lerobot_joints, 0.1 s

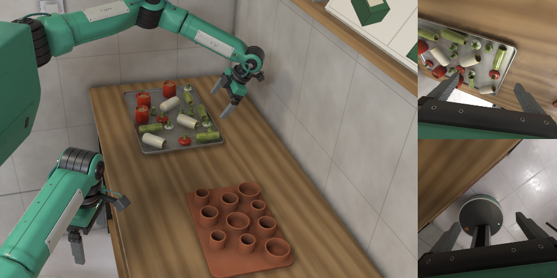R joints 71 45 -80 134 -102 97 -93, 396 -150 1040, 0 0 -100, 0 -100 0, 110. L joints 96 55 -122 61 -73 98 33, 562 580 1006, -49 1 -87, 45 -86 -26, 110. Torso joints 743. Base. Camera 767 -844 1854, -13 81 -57, 98 19 5
{"right_j1.pos": 71.3, "right_j2.pos": 44.7, "right_j3.pos": -80.0, "right_j4.pos": 133.6, "right_j5.pos": -102.0, "right_j6.pos": 96.6, "right_j7.pos": -92.9, "right_grip.pos": 100, "left_j1.pos": 96.5, "left_j2.pos": 55.2, "left_j3.pos": -122.0, "left_j4.pos": 61.2, "left_j5.pos": -72.6, "left_j6.pos": 97.7, "left_j7.pos": 32.5, "left_grip.pos": 100, "t1.pos": 742.9, "forward.pos": 0.0, "left.pos": 0.0, "turn_left.pos": 0.0}

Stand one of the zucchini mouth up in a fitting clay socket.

{"right_j1.pos": 71.4, "right_j2.pos": 44.6, "right_j3.pos": -80.0, "right_j4.pos": 133.5, "right_j5.pos": -101.9, "right_j6.pos": 96.6, "right_j7.pos": -93.0, "right_grip.pos": 100, "left_j1.pos": 94.8, "left_j2.pos": 54.7, "left_j3.pos": -121.9, "left_j4.pos": 60.7, "left_j5.pos": -72.8, "left_j6.pos": 96.0, "left_j7.pos": 32.6, "left_grip.pos": 69, "t1.pos": 742.8, "forward.pos": 0.1, "left.pos": -0.2, "turn_left.pos": 0.0}
